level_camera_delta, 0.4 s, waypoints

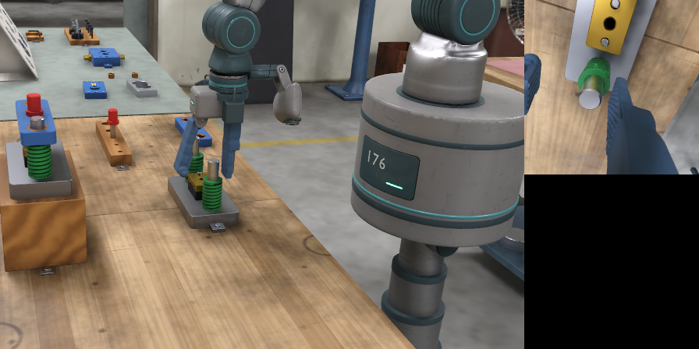R -36 465 1141, 0 100 0, 94 0 35, 67. Base. Camera 561, 3 38 92, 100 -7 0

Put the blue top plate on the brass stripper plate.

R495446531500500500500 B500500500
